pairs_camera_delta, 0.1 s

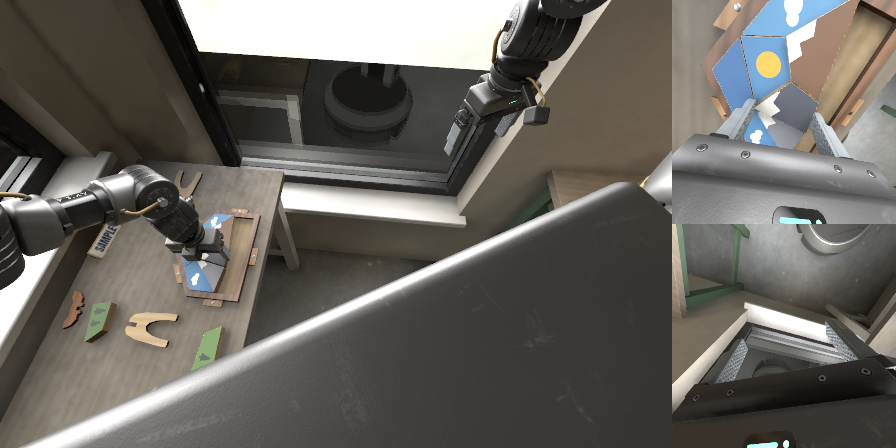R 274 -166 600, 0 47 88, -92 36 -19, 110. L -325 83 796, 0 47 88, 100 0 0, 77. Base. Camera 778, 0 -47 -88

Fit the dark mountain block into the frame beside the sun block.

R: position x=-1 y=+0 z=+0 | L: position x=-1 y=+2 z=+2 rotation rx=-0.1 ry=+0.2 rz=-0.2 grip=-9 | base forward=+0 left=+0 turn_left=+0.0
